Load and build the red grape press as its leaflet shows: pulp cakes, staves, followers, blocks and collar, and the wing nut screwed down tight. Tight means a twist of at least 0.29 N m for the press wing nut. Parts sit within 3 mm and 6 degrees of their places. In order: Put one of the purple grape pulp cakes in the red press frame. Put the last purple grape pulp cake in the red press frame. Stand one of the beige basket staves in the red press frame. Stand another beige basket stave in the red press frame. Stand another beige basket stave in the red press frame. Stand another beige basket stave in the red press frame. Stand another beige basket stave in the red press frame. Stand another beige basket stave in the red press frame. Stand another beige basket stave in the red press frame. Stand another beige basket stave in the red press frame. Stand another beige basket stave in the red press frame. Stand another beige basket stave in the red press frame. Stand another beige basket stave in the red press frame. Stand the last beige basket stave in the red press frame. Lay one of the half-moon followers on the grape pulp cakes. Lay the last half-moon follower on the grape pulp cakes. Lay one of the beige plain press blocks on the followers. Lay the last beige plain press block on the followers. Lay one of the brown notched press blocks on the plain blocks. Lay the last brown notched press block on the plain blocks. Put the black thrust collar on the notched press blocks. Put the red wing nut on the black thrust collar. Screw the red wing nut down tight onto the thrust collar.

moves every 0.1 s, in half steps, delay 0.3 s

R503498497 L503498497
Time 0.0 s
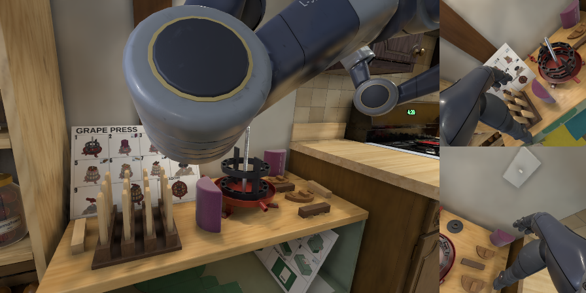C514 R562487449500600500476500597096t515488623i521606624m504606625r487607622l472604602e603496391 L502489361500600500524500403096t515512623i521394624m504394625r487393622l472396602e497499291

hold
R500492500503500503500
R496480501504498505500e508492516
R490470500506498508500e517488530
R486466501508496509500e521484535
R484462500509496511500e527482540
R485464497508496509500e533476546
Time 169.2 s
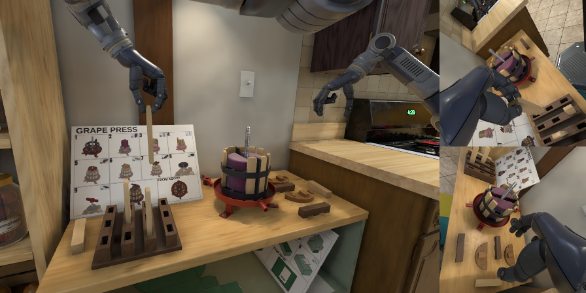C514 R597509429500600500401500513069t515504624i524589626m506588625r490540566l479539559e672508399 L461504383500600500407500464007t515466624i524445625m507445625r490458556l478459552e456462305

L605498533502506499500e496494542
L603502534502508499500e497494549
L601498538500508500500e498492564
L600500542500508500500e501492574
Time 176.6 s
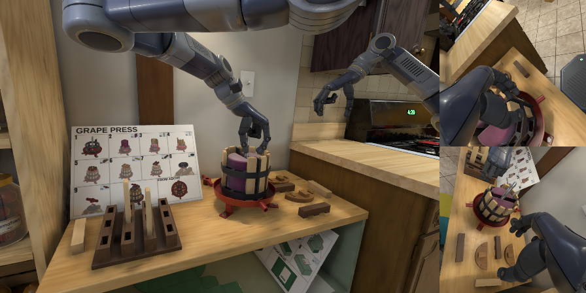C514 R597509430500600500401500513069t515504624i524589626m506588625r490540566l479539559e672508399 L522535393499600499402499478026t515474625i524433626m506433625r490459565l478460558e455470324

L406512443500494500500e516502409
L402516454500492500500e518506431
L397518463498492501500e515504449
L395520467498494501500e512506467
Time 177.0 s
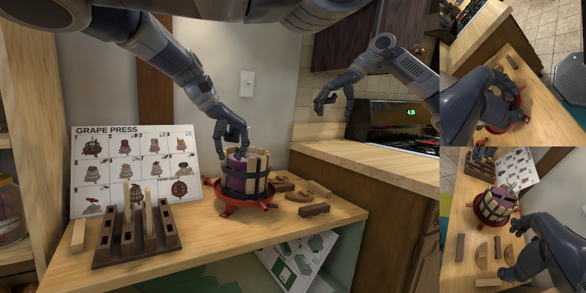C514 R597509429500600500401500513069t515504624i524589626m506588625r490540566l479539559e672508399 L504536378500600500404500473026t515474625i524433626m506433625r490460566l478461560e457470300

L396522471498494501500e509510477
L397522473501494502500e505510491
L404520475501494502500e503510495
L423516478e500508503
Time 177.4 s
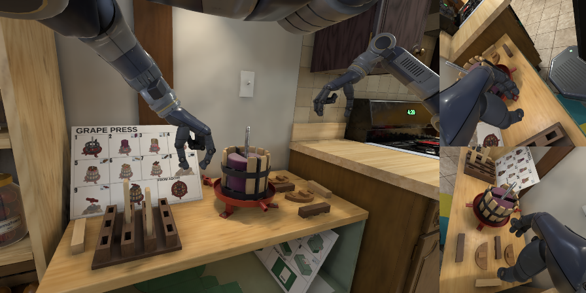C514 R597509430500600500401500513069t515504624i524589626m506588625r490540566l479539559e672508399 L481540370501600500405500468026t515474625i524433626m506433625r490460566l478461560e460472291

L445512486498496501500e498504507
L471506493
hold
L502498499501500502500
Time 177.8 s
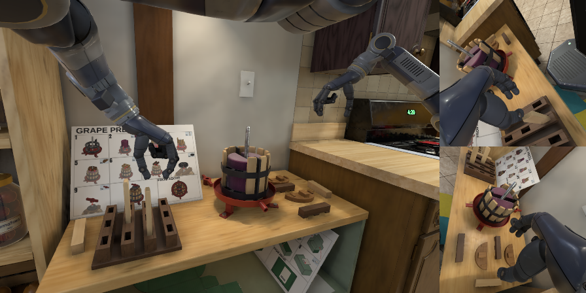C514 R597509429500600500401500513069t515504624i524589626m506588625r490540566l479539559e672508399 L462545365501600500407501464026t515474625i524433626m506433625r490460566l478461560e461474291

hold
L503502497
L503520497
L504538499
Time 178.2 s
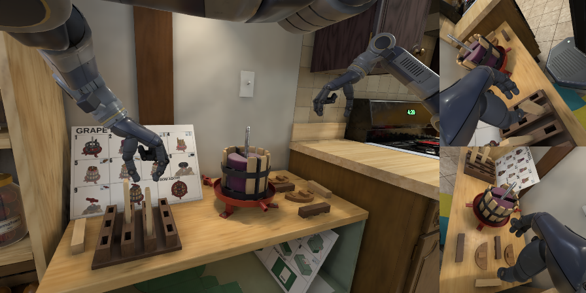C514 R597509430500600500401500513069t515504624i524589626m506588625r490540566l479539559e672508399 L460545365500600500407500463026t515474625i524433626m506433625r490460566l478461560e461474290

L503544500
L502538499e501516507
L502522499
hold
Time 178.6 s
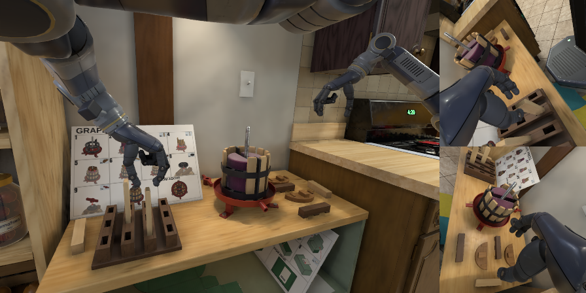C514 R597509429500600500401500513069t515504624i524589626m506588625r490540566l479539559e672508399 L460551365500600500407500463026t515474625i524433626m506433625r490460566l478461560e461479291

hold
hold
hold
hold
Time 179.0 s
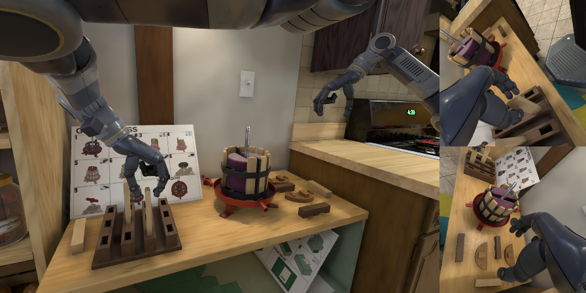C514 R597509429500600500401500513069t515504624i524589626m506588625r490540566l479539559e672508399 L460555365500600500407500463026t515474625i524433626m506433625r490460566l478461560e461479292

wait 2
Lt500494500i500506500m500505500
hold
Li500506500m500505500
Lt500495500i500507500m500505500
Lt499495500i500506500m500505500
Lt499495500i500507500m500505500
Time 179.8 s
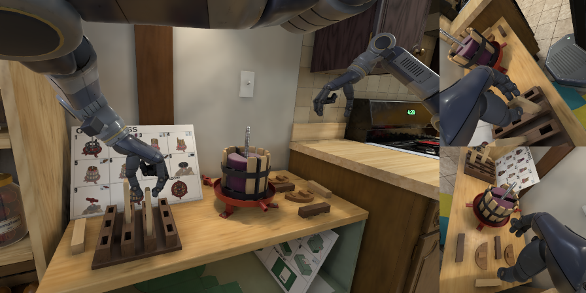C514 R597509429500600500401500513069t515504624i524589626m506588625r490540566l479539559e672508399 L460555365500600500407500463016t516469625i524438626m506438625r490460566l478461560e461479292

Lt500500499i500502499m500506499
Lt501494498i499504498m500502499
Lt501486495i498507497m500504497r500499498l501500498
Lt502479493i498509497m500506497r500500497
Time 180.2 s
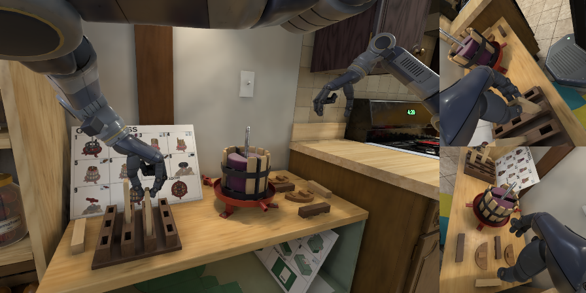C514 R597509429500600500401500513069t515504624i524589626m506588625r490540566l479539559e672508399 L460555365500600500407500463009t515467625i524443627m506442626r490460566l478461560e461479292

Lt502479493i498510497m500507496l501500497e505512496
L504498499i498510496m499508496r500500497e510536497
Lt502481493i498511496r500500497l501500497e519554492
L502498499r500500497e522562498
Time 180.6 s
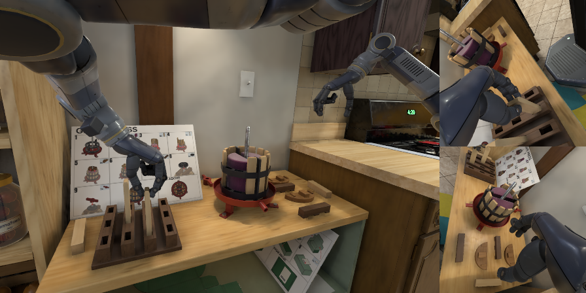C514 R597509430500600500401500513069t515504624i524589626m506588625r490540566l479539559e672508399 L460555365500600500407500463007t515465624i524443626m506442625r490460564l479461558e462480292

Lm500508496r500500497l500500498e522562505
L502492499r500500497l500500498e522552505
L502470499e508518501
L502442499r500499498l500499498
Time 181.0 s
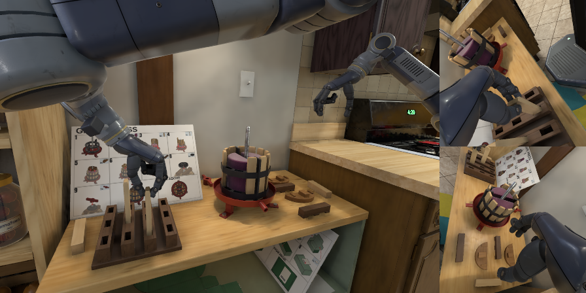C514 R597509429500600500401500513069t515504624i524589626m506588625r490540566l479539559e672508399 L460555365500600500407500463007t515465624i525444626m506442625r490460560l479461555e466493291

L507416502498498501500
L519406510500494500500
L547422532500482500500t503481493r500499499l500499499e492478499
L570444551500472500500e494488502
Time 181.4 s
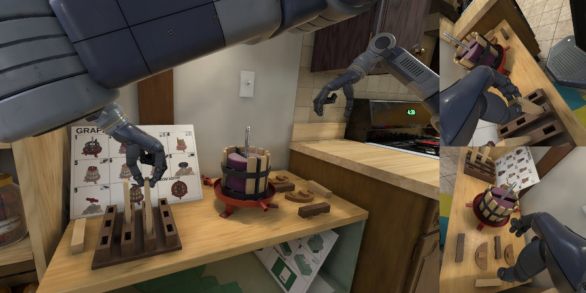C514 R597509429500600500401500513069t515504624i524589626m506588625r490540566l479539559e672508399 L460544365500600500407500462007t515465624i525444626m506442625r490460558l479460552e466493290

L581454560500468500500e493494511
L584456561502468499500r499499499l500499499e491496518
L585454559502468499500e486490524
L582456559502468499500e482484535
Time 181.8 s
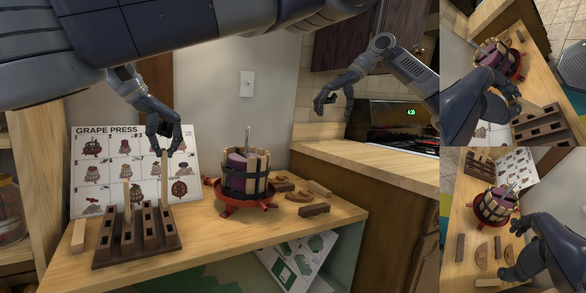C514 R597509429500600500401500513069t515504624i524589626m506588625r490540566l479539559e672508399 L473530375499600500415499447007t515465624i525444626m506442625r490459557l478459551e465489291

L584456561502468499500e478478546
L584456561500468500500e475472557
L582454559500468500500e473466568
L582454559502468499500e476454582
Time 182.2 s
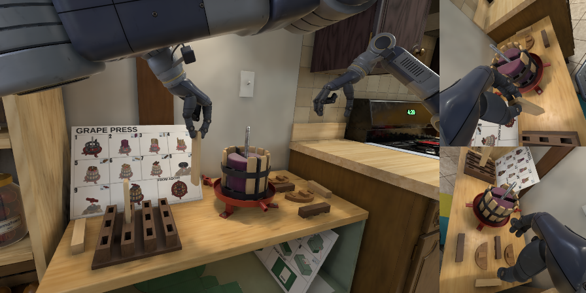C514 R597509430500600500401500513069t515504624i524589626m506588625r490540566l479539559e672508399 L491520389500600500430499428007t515465624i525444626m506442625r490458556l478458551e461486298

L581456558502468499500
L577460553502470499500
L561466543502474499500
L543474530502482499500
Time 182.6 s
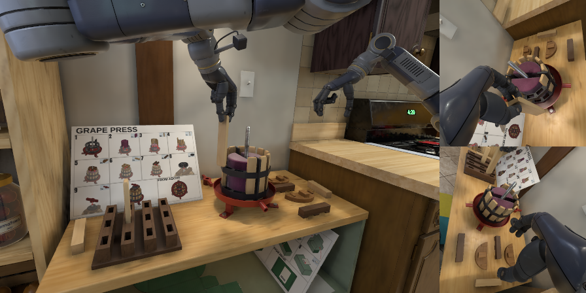C514 R597509430500600500401500513069t515504624i524589626m506588625r490540566l479539559e672508399 L509511402499600499449499414007t515465624i525444626m506442625r490458556l478458551e456476316

L521486513502490499500
L507496502
hold
hold
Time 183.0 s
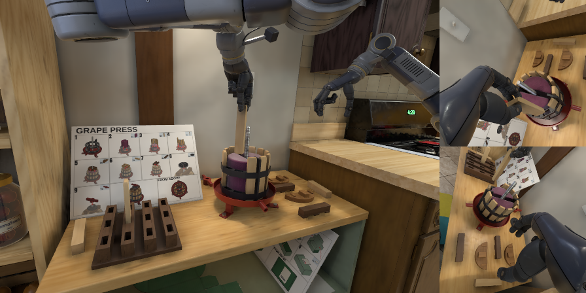C514 R598509430500600500401500513069t515504624i524589626m506588625r490540566l479539559e672508399 L519505409500600500462500408007t515465624i525444626m506442625r490458556l478458551e456470329

hold
hold
L500500497
L497502497t504481493r500499499
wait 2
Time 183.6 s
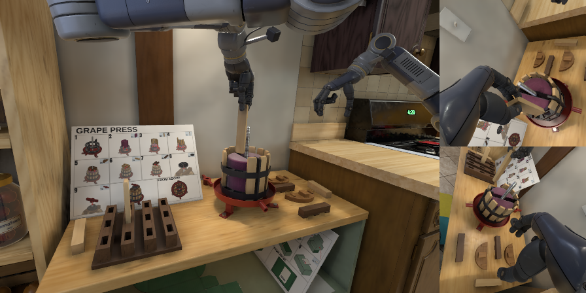C514 R597509430500600500401500513069t515504624i524589626m506588625r490540566l479539559e672508399 L519505409500600500462500408007t515465624i525444626m506442625r490458556l478458551e456470329

hold
L500502497500494500500
L500510497502490499500e500498497
L500522497502492499500
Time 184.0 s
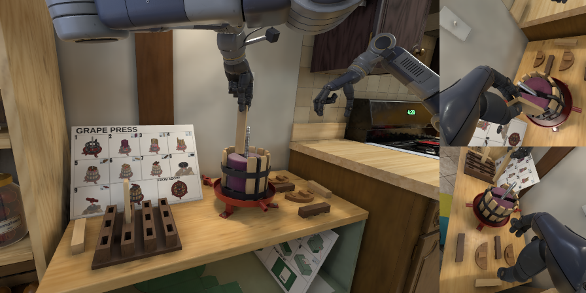C514 R597509430500600500401500513069t515504624i524589626m506588625r490540566l479539559e672508399 L518506409500600500462500408007t516465624i525444626m506442625r490457556l478458551e456470329

L500534497
L500544497
L502548499
L502538499
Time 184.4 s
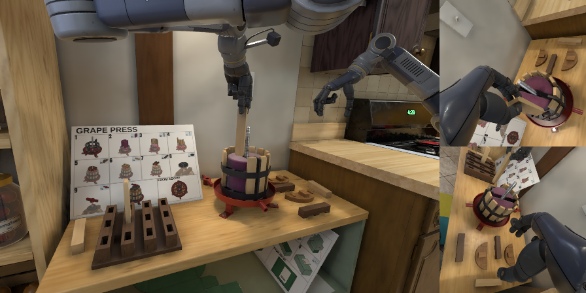C514 R597509430500600500401500513069t515504624i524589626m506588625r490540566l479539559e672508399 L518509409501600501467501406007t516465624i525444626m506442625r490457556l478458551e456472328

L500524497
L500514497
L502510499e499502498
L502510499
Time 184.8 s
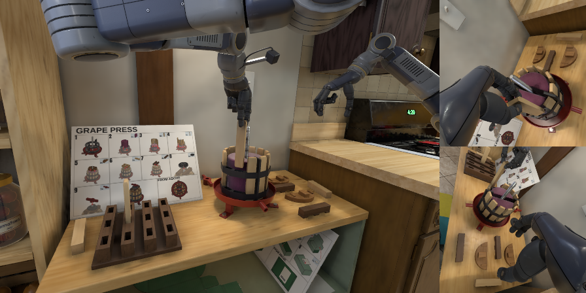C514 R597509430500600500401500513069t515504624i524589626m506588625r490540566l479539559e672508399 L518518409501600500467501406007t516465624i525444626m506442625r490457556l478458551e456477327

L499510498
L500506497
L500502497
hold
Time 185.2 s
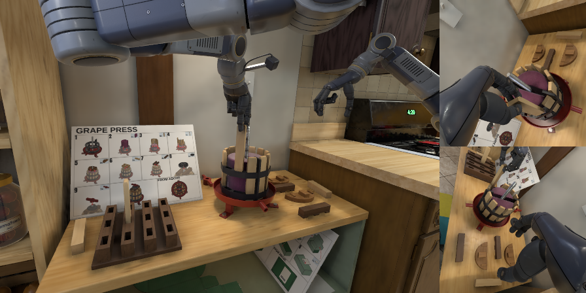C514 R597509430500600500401500513069t515504624i524589626m506588625r490540566l479539559e672508399 L518521409501600501467501406007t516465624i525444626m506442625r490457556l478458551e456478326

Li497512495m499508497
hold
hold
L502498499
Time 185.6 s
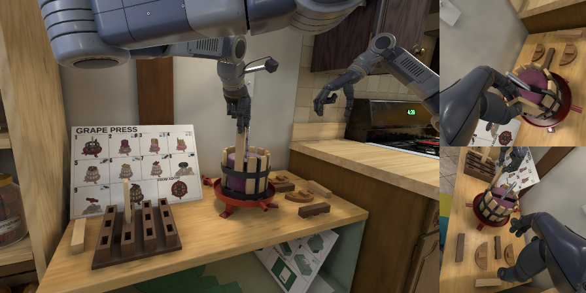C514 R597509430500600500401500513069t515504624i524589626m506588625r490540566l479539559e672508399 L518522409501600501467501406007t516465624i525444626m506442625r490457556l478458551e456478326

hold
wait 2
L503512497
L503528497501500502500
L500542497
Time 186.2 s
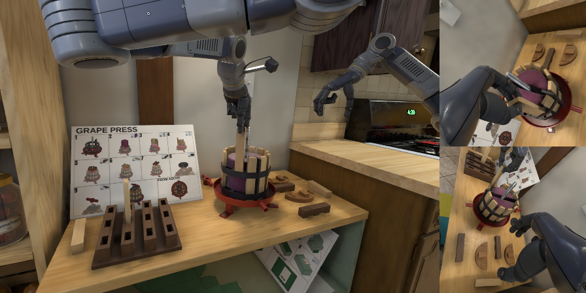C514 R597509430500600500401500513069t515504624i524589626m506588625r490540566l479539559e672508399 L518522409501600501467501406007t516465624i525444626m506442625r490457556l478458551e456478326

L500550497e505524493
L500552497
L500548497
L500538497
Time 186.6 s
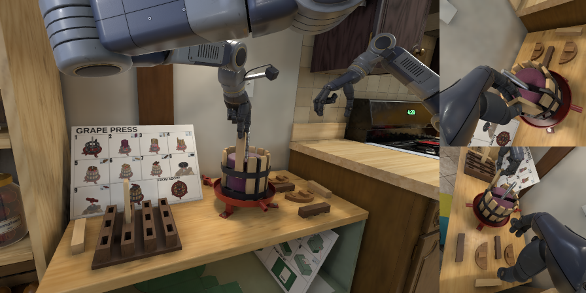C514 R597509430500600500401500513069t515504624i524589626m506588625r490540566l479539559e672508399 L518529409500600501467501406007t516465624i525444626m506442625r490457556l478458551e457483325

L502532499
L502530499
L500530497
L500524497
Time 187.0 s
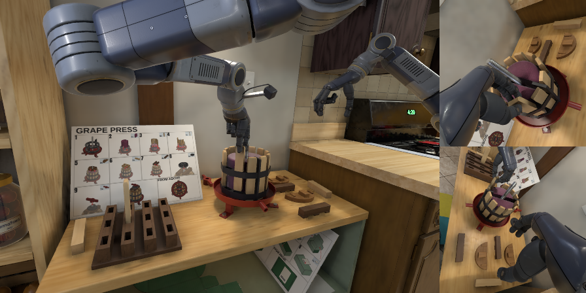C514 R597509430500600500401500513069t515504624i524589626m506588625r490540566l479539559e672508399 L519539409500600501467501406007t516465624i525444626m506442625r490457556l478458551e459488324

L500518497
L500510497
hold
hold
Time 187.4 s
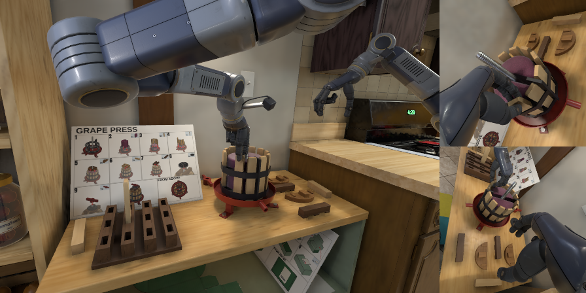C514 R597509430500600500401500513069t515504624i524589626m506588625r490540566l479539559e672508399 L519545409500600501467501406007t516465624i525444626m506442625r490457556l478458551e460492323

L502500499t502490497i498506498m500504498
L502498499t501500500i500501500m500501500
Lt500501500i500498500m500498500
Lt500502500i500497500m500497500
Lt500503500i500496500m500496500
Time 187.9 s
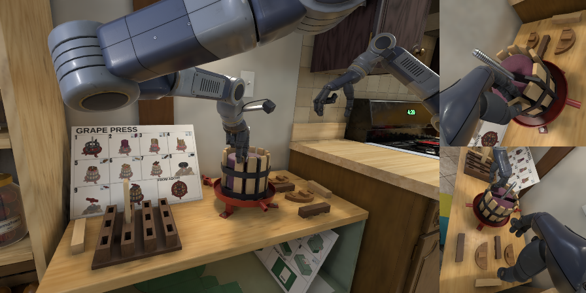C514 R597509430500600500401500513069t515504624i524589626m506588625r490540566l479539559e672508399 L518546409500600501467501406007t515466624i524444626m506442625r490457556l478458551e460492323

L500496497t500507500i500490500m500492500r500501502l500501501
L500476497r500502506l501502505e494482505
L496454498i499494500r500501504l500501504e489468506
L475448489500508500500t500501500r500502504l501502504
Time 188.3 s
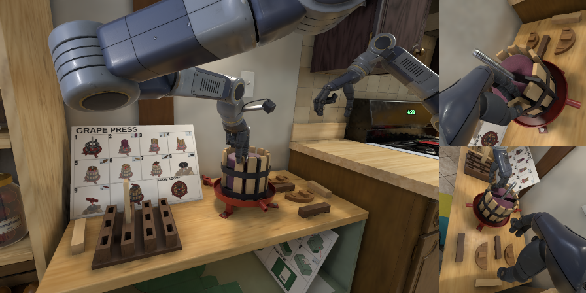C514 R597509430500600500401500513069t515504624i524589626m506588625r490540566l479539559e672508399 L519546409500600501467501406014t515469625i525440626m506439626r490457556l478458551e460492323

L453454477500516500500r500501505l500501504
L426478467500524500500l501501504
L407502460500530500500r500499503l500499503
L401514455500532500500r500500502l501500502
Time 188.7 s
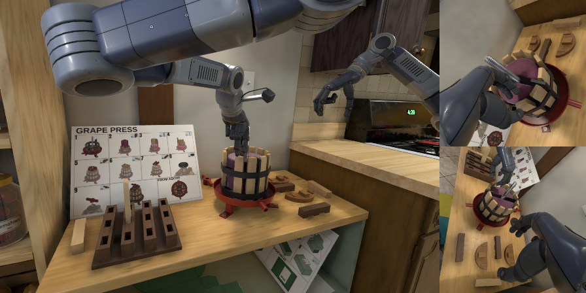C514 R598509430500600500401500513069t515504624i524589626m506588625r490540566l479539559e672508399 L515537408500600501463501407026t515474625i524433626m506433625r490460561l478461555e457483319

L401514455500532500500
L402514456498534501500r500500501
L400514458498534501500
L400516458498534501500e504508489
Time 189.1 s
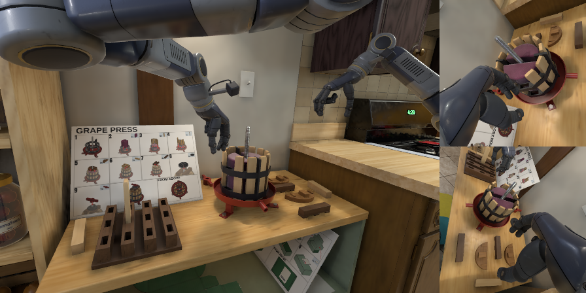C514 R597509429500600500401500513069t515504624i524589626m506588625r490540566l479539559e672508399 L495537399500600501444501417026t515474625i524433626m506433625r490460565l479461559e459482302

L402516456500532500500e498498501
L402514456500532500500
L402514456498534501500
L405514457498532501500e490490532
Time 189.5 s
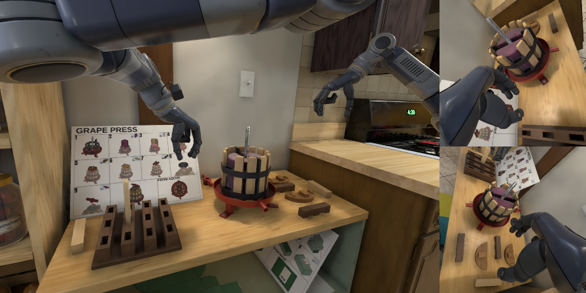C514 R597509430500600500401500513069t515504624i524589626m506588625r490540566l479539559e672508399 L473540390500600501425501433026t515474625i524433626m506433625r490460566l479461560e460484299

L410514460500530503500
L426510467500526503500
L448506478498518501500
L474502488497510503500
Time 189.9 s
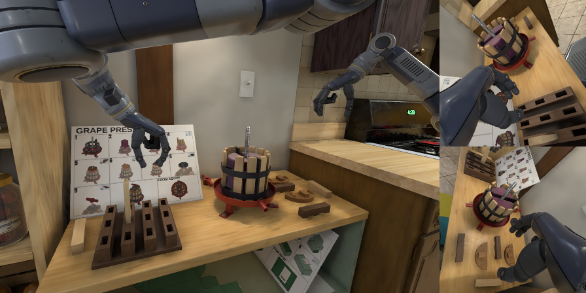C514 R597509430500600500401500513069t515504624i524589626m506588625r490540566l479539559e672508399 L452543381501600501412501453026t515474625i524433626m506433625r490460566l479461560e459483304

L493500495
hold
hold
L503522497
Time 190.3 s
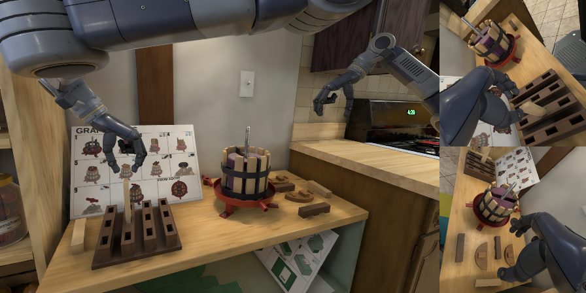C514 R597509430500600500401500513069t515504624i524589626m506588625r490540566l479539559e672508399 L442545377500600500407500463026t515474625i524433626m506433625r490460566l479461560e458483308

L502542496e504516507
L502546499e505516509
L502538499e503516510
L503524497
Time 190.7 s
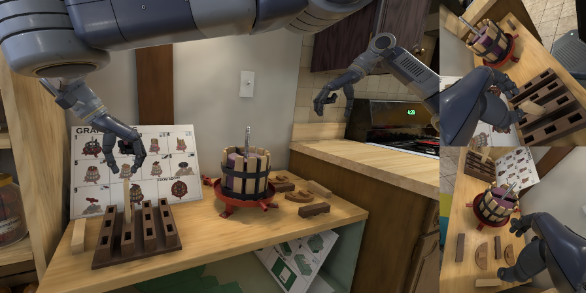C514 R597509429500600500401500513069t515504624i524589626m506588625r490540566l479539559e672508399 L442548376500600500407500463026t515474625i524433626m506433625r490460566l479461560e458484309

hold
L502498499
hold
hold
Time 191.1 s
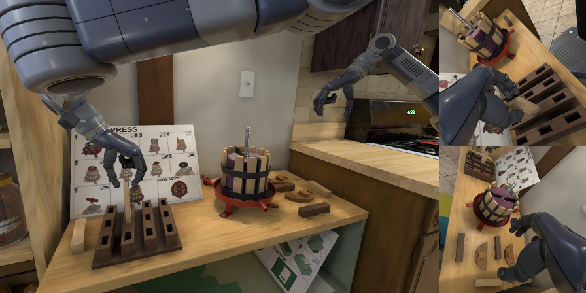C514 R597509430500600500401500513069t515504624i524589626m506588625r490540566l479539559e672508399 L442555376500600500407500463026t515474625i524433626m506433625r490460566l479461560e459487310

hold
Lt500494500i500507500m500505500
hold
Lt500494500i500508500m500505500
Lt500494500i500508500m500506500
Lt500495500i500507500m500505500
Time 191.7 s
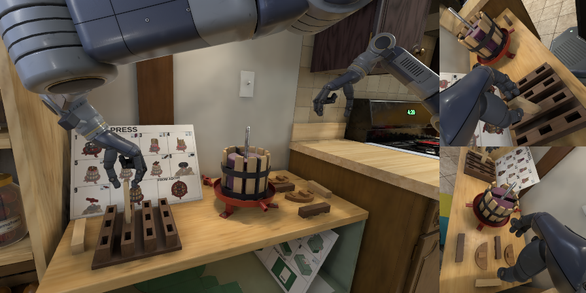C514 R597509430500600500401500513069t515504624i524589626m506588625r490540566l479539559e672508399 L442555376500600500407500463018t515470625i524437626m506436626r490460566l479461560e459487310

Lt500494500i500508499m500506500
Lt500498499i499504498m500501499
Lt501490497i498507498m500503498r500500499l500500499
Lt501483494i498509497m500506497r500500497l500500497
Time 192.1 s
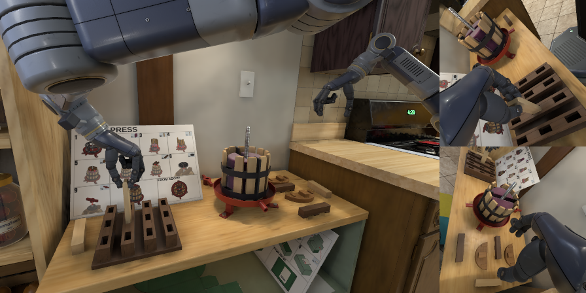C514 R597509429500600500401500513069t515504624i524589626m506588625r490540566l479539559e672508399 L442555376500600500407500463009t515467626i525444627m506442626r490460566l479461560e459487310

Lt502478492i498512496m500508497
L502486499m500508496r500500497
L502462499t502479492i497513495m499508496r500500497l501499497
L502434499
L506410501r500500497e493458485
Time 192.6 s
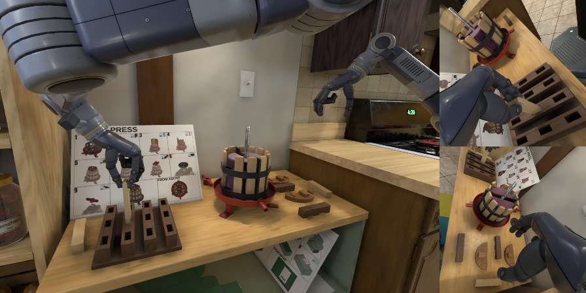C514 R597509430500600500401500513069t515504624i524589626m506588625r490540566l479539559e672508399 L442554376500600500407500463007t515465625i525444627m507442625r490460563l479461557e459486310

L525412511500498500500r500500497l500500498e494458484
L557434528500494500500e497474487
L578452542500492500500r500499497l500500498e498484494
L585458547500490500500e499490498
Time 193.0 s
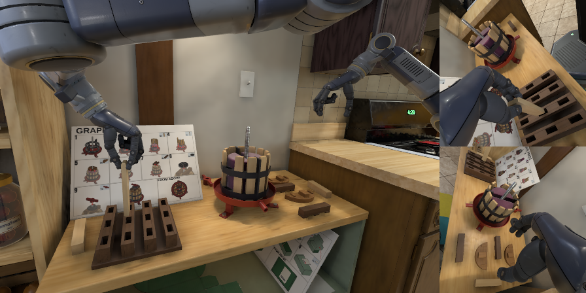C514 R597509429500600500401500513069t515504624i524589626m506588625r490540566l479539559e672508399 L444538377500600500407500462007t515465625i525445626m506442625r490460560l479460554e457479307

L587458545502490499500e498494504
L587460545502490499500t504479492i496512495r500499499l500499499e496488514
L587460545502490499500e494482521
L587460545502490499500
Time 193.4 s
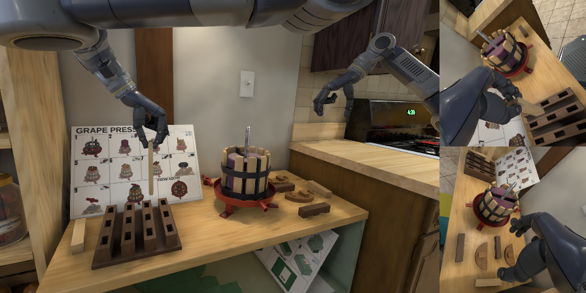C514 R597509430500600500401500513069t515504624i524589626m506588625r490540566l479539559e672508399 L461528387499600500410499456007t515465625i525445626m506442625r490459557l479460552e457476306

L587460545500490500500r499499499l500499499
L585460547500490500500e495480541
L587460545502490499500e496474545
L587460545502490499500e498470554
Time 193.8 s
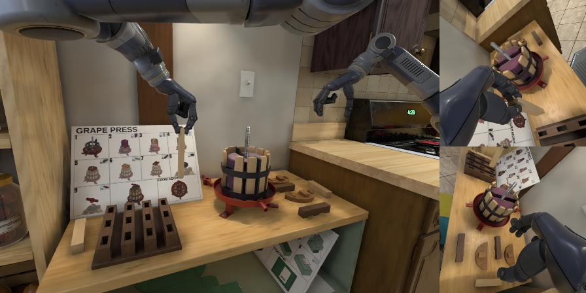C514 R597509429500600500401500512069t515504624i524589626m506588625r490540566l479539559e672508400 L480520398499600500414499450007t515465625i525444626m506442625r490458556l478459551e455472311

L585460544502490499500e500470557
L582462544500490500500e501468558
L572468537500492500500e505468553
L554474528502494499500
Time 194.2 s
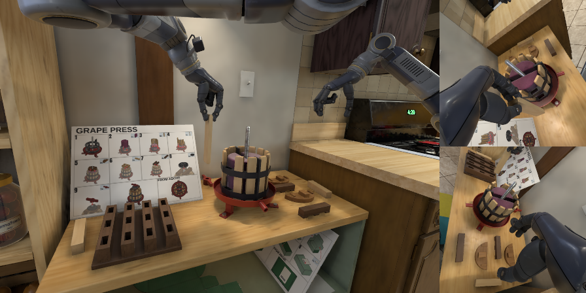C514 R597509430500600500401500513069t515504624i524589626m506588625r490540566l479539559e672508399 L498511408500600500418500443007t515465625i525444626m506442625r490458556l478458551e455466322

L534482516502496499500
L514492504
hold
hold
